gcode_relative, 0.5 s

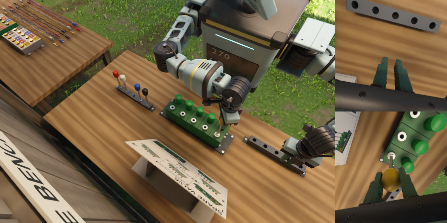R 402 129 233, -1 2 -100, -77 -64 -1, 30. L 373 408 171, 0 -1 -100, 1 100 -1, 14. Base. Camera 811 170 904, -41 -33 -85, -59 81 -3

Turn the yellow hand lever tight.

T1 G91 G1 X-0.1 Y-0.3 Z-0.3 A-0.8 B0.3 C-61.1 S0.0
